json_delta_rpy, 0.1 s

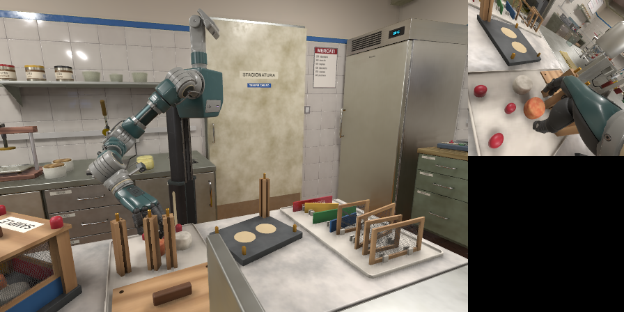R 224 -554 72, 15 0 -99, 99 -1 15, 70, tips 15 4 125, 24 89 126, 6 89 126, -10 40 66, -22 39 59. Base. Camera 717 -1018 406, -43 88 -19, 90 44 -2

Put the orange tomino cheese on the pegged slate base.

{"arm": {"position": {"x": 1.9, "y": 0.1, "z": -1.9}, "grip": 0.72}}
